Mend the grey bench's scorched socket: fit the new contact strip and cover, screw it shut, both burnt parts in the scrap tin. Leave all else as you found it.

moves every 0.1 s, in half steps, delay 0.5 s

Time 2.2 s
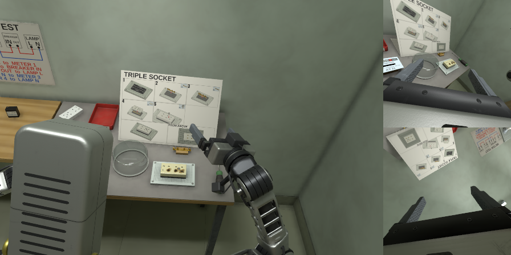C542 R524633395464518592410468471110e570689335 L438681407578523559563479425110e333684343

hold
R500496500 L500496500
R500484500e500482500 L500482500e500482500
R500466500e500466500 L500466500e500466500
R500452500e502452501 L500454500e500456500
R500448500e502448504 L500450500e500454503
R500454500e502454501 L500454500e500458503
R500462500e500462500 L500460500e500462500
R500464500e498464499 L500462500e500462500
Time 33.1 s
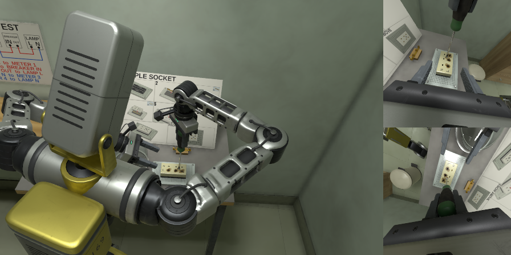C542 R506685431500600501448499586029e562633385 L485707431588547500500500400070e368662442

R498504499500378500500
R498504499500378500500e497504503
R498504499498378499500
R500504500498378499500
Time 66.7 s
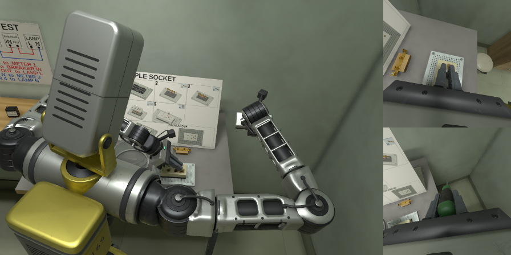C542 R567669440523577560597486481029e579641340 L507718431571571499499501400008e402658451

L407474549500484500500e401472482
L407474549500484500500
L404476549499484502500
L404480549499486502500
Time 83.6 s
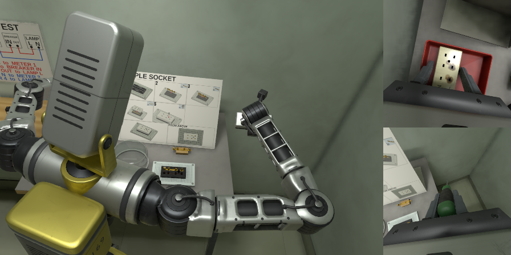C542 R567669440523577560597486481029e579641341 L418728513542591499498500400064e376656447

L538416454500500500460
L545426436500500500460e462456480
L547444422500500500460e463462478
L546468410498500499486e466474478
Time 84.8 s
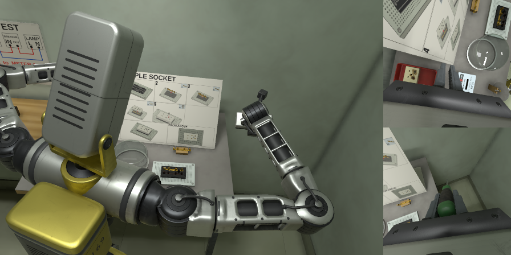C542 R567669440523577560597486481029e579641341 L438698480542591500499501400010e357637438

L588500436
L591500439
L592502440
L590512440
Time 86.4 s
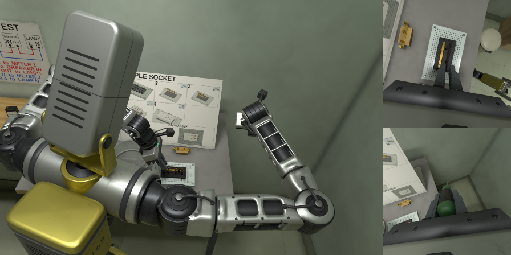C542 R567669440523577560597486481029e579641341 L492716429542591500499500400010e406640452

L504534501
L504534501e511516499
L503524500
L500518500
L500516500
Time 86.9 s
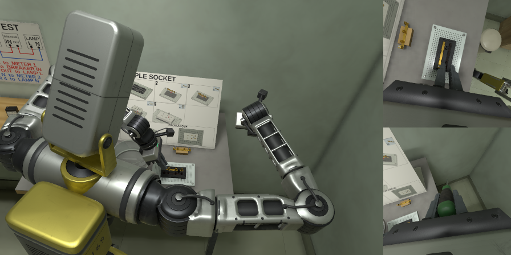C542 R567669440523577560597486481029e579641341 L492716429542591500499500400010e406640452

L500510500
hold
hold
L500500500500502500490
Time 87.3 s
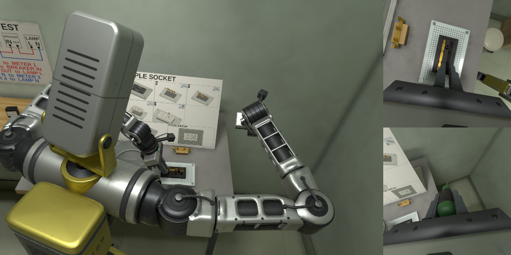C542 R567669440523577560597486481029e579641341 L493723429542591500499500400010e408643452

hold
hold
hold
hold
hold
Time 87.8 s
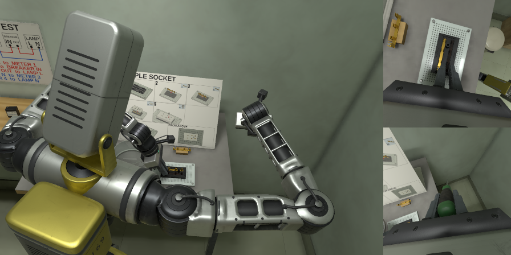C542 R567669440523577560597486481029e579641341 L493724429542591500499500400010e408645452

L500486500
L500470500
L499462502
L499460502
L495450503
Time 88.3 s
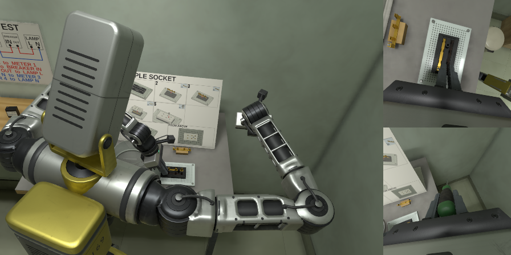C542 R567669440523577560597486481029e579641341 L493724429542591499498500400006e408645452

L488440508e474458499
L463440521e446458498
L437452533e419470495
L416474541e399484491
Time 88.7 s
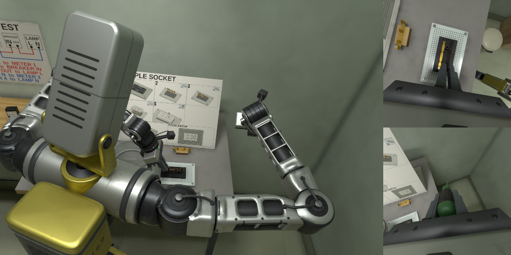C542 R567669440523577560597486481029e579641341 L493718429542591499499500400006e407642452

L408492544e394496484
L404500546e394502476
L404502546e396506467
L405500547e404510461
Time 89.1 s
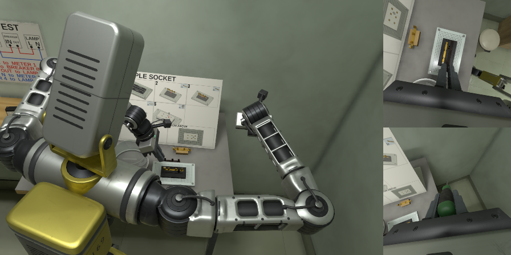C542 R567669440523577560597486481029e579641341 L487706432542591500499500400006e401634451

L405500547e406512455
L406500550e413514451
L407502552e424516450
L416502562e442514457
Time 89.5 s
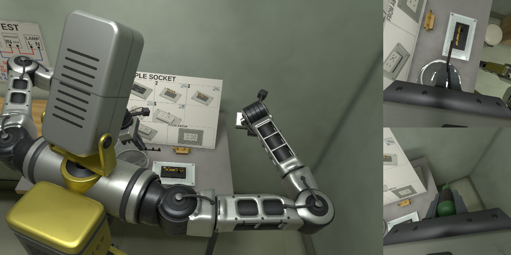C542 R567669440523577560597486481029e579641340 L467704442542591499499500400006e378633448

L426500576e463510470
L432500581e479508482
L435500584
L436500585
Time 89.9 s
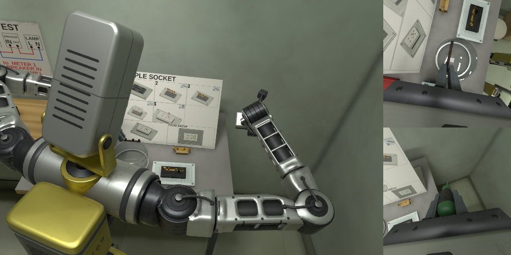C542 R567669440523577560597486481029e579641341 L450704451542591499499500400006e358635438

L436500585
L435500584
L435504584
L439516579
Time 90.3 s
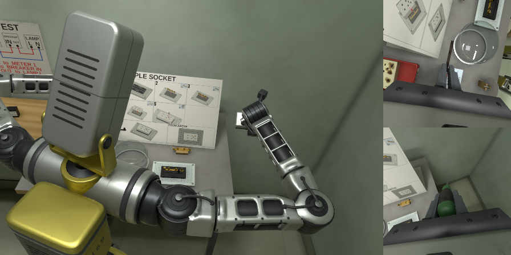C542 R567669440523577560597486481029e579641341 L431704468542591499498500400006e349638431

L447530570
L463548545
L480556520e514516515
L492538506e506508508
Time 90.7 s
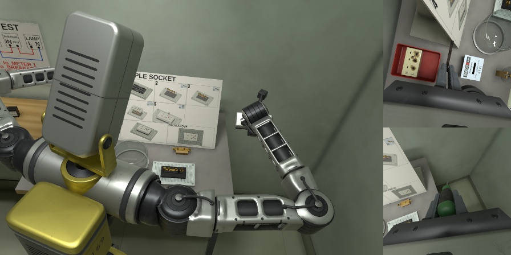C542 R567669440523577560597486481029e579641341 L417704486542591499498500400006e349639431

Le502502501
hold
hold
L500500500
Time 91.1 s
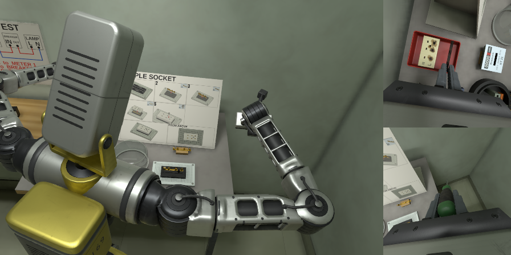C542 R567669440523577560597486481029e579641341 L408712498542591499498499400006e353643436

hold
hold
L517514499
L528528498
L523526498
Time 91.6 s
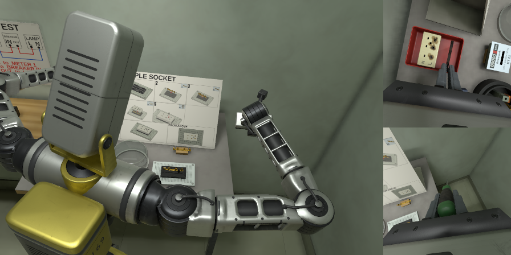C542 R567669440523577560597486481029e579641341 L407715498542591499498500400006e354644436

L507514501
L501520498
L500530500
L500536500
L500534500
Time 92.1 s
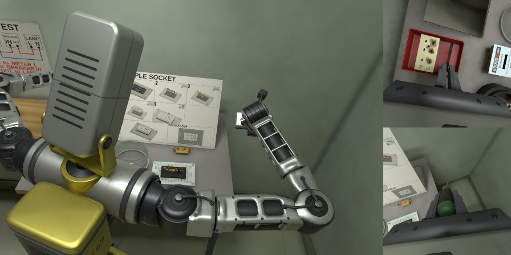C542 R567669440523577560597486481029e579641341 L411719498542591499498500400006e356645438

L500522500
hold
hold
L500500500500502500510
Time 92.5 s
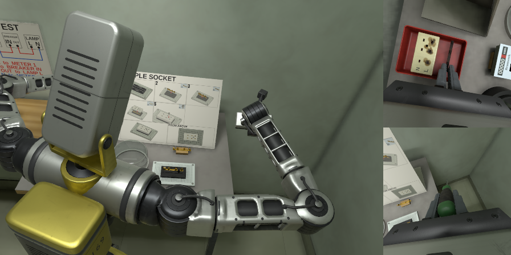C542 R567669440523577560597486481029e579641341 L411723498542591499498500400006e357647439

hold
hold
hold
hold
hold
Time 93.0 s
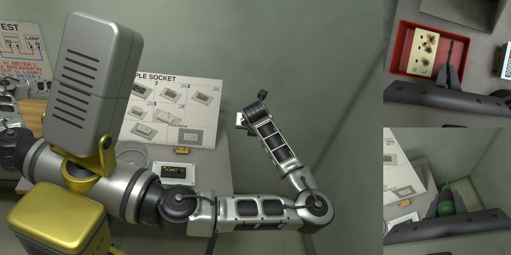C542 R567669440523577560597486481029e579641341 L411728498542591499499500400006e359649439

L500474500
L501448498500500500503
L511432496
Re499500502 L522428490e490464494
L537420485500500497500e492460493
L549414477
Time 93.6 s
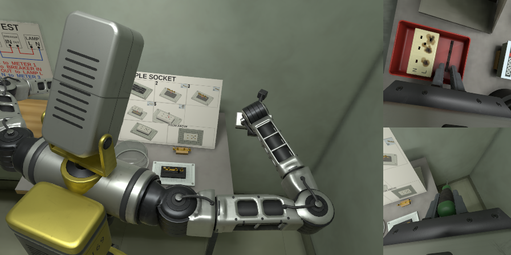C542 R567669440523577560597486481029e579641341 L411727498542591499498500400016e359649439

L563426462
L573446450500498497500
L578470438
L581488432500500497500
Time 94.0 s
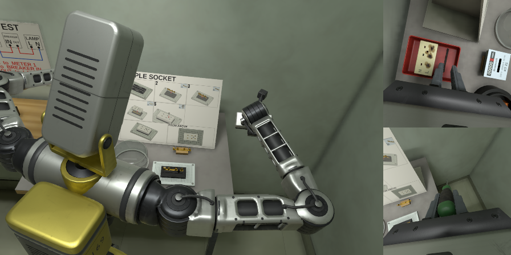C542 R567669440523577560597486481029e579641341 L413715497542591499498500400019e356644438

L585498431
L588500436498500496500e531484519
L593500446
L598500455500500497500
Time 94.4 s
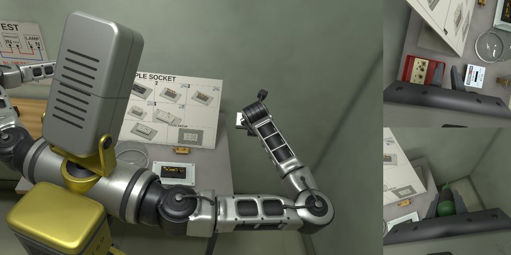C542 R567669440523577560597486481029e579641341 L428699488544590500499501400019e355637437

L604500466500500497500
L606500479500500497500
L607500487500500497500e590490531
L607502490e595490525
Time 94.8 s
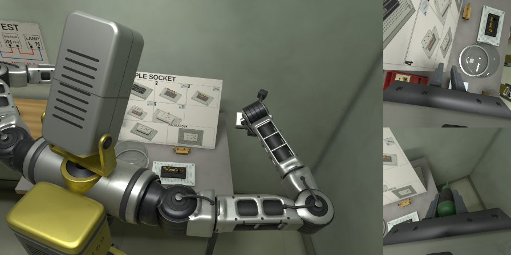C542 R567669440523577560597486481029e579641341 L447698474546589500499500400019e359634439

L603516492501500496500
L597536489
L581558486500498497500
L564574482500498497500
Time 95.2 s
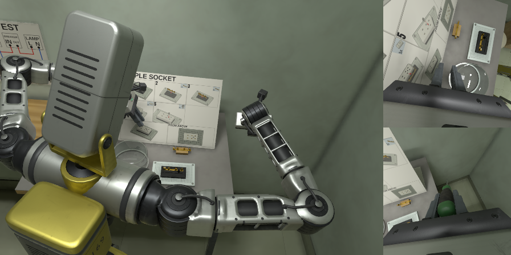C542 R567669440523577560597486481029e579641341 L469698468547588499499500400019e374632446

L546576484
L532562488
L515536495501500498500
L504512498
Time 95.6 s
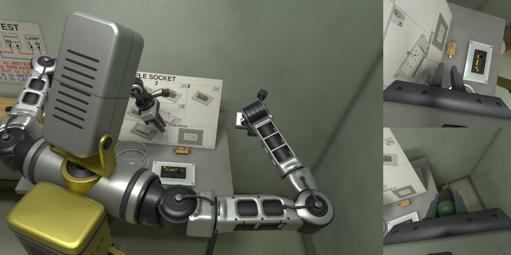C542 R567669440523577560597486481029e579641341 L490703466548588499499500400019e394633451

hold
hold
hold
L503514500
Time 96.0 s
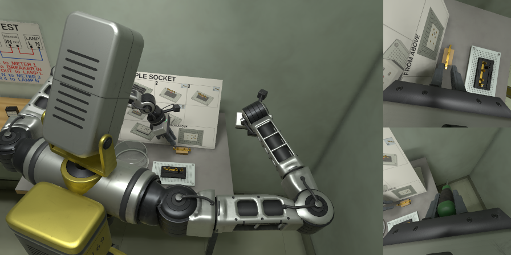C542 R567669440523577560597486481029e579641341 L500717462549587500499500400019e407641452

L506526500
L506530500
L503524500
L500520500
L500518500
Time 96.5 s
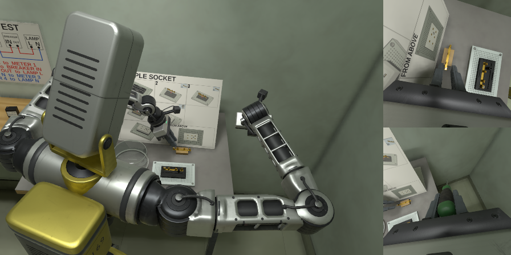C542 R567669440523577560597486481029e579641341 L500718462550587500499500400019e407642452

hold
hold
hold
L500500500500500500481
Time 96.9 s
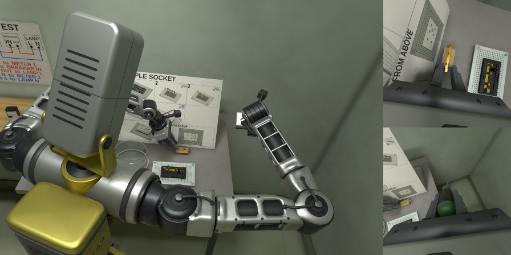C542 R567669440523577560597486481029e579641341 L501723462550587500499500400019e409645451

hold
hold
hold
hold
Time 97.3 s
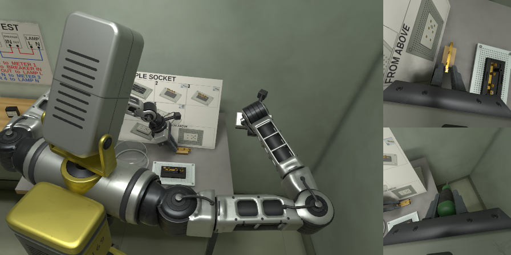C542 R567669440523577560597486481029e579641341 L501726462550587500499500400019e409647451

hold
L498486496
L496472489
L492472467e489464501
L486484443e490458499
Re500496497 L481488425
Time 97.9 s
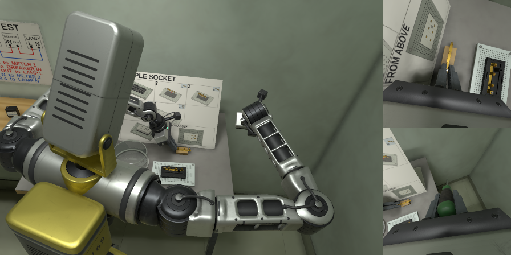C542 R567669440523577560597486481029e579641341 L501726462550587500499500400006e409647451

L480488413
L478486409
L477488411
L481488425498500499500
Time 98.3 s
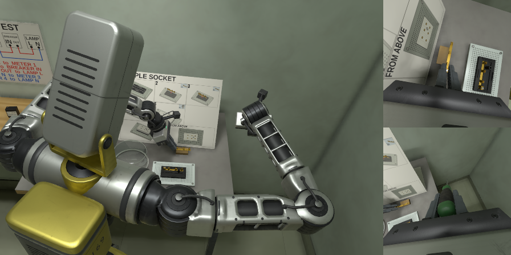C542 R567669440523577560597486481029e579641341 L500721457550587500499500400006e408643452

L488492441
L492504467
L498514487
L501518498
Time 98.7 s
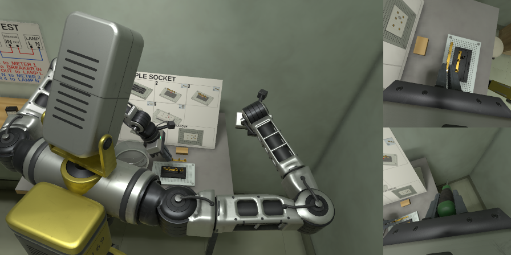C542 R567669440523577560597486481029e579641340 L495719439550587500499501400006e408634451

L500518500
L500510500
hold
hold
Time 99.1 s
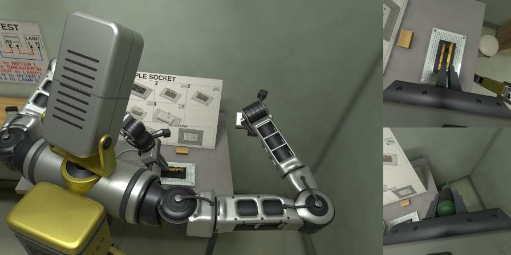C542 R567669440523577560597486481029e579641340 L493718429550586500499500400006e406634451

L500500500
hold
hold
L503506500
